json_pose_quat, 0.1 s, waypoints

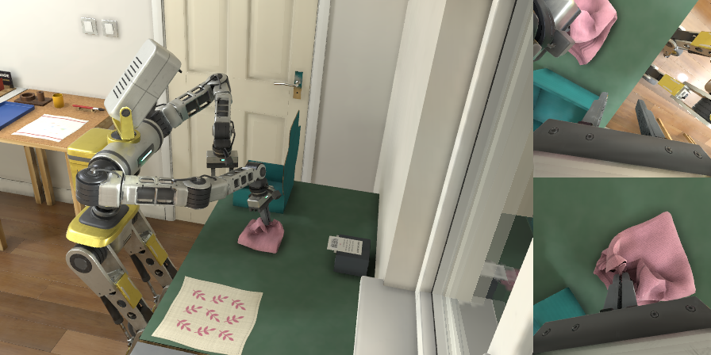R 490 161 54, 25 0 -97, -28 -96 -7, 3. L 307 194 167, 0 0 -100, -94 -34 0, 50. Base. Camera 783 -1314 1124, -17 84 -51, 97 23 5
{"right": {"position": [0.490, 0.161, 0.054], "rotation": [0.019, -0.981, 0.147, -0.124], "gripper": 0.003}, "left": {"position": [0.307, 0.194, 0.167], "rotation": [0.001, -0.819, 0.574, 0.000], "gripper": 0.050}, "base": [0.000, 0.000, 0.000]}

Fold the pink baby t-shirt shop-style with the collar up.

{"right": {"position": [0.489, 0.163, 0.049], "rotation": [0.019, -0.982, 0.144, -0.120], "gripper": 0.000}, "left": {"position": [0.308, 0.193, 0.166]}, "base": [0.000, 0.001, 0.000]}
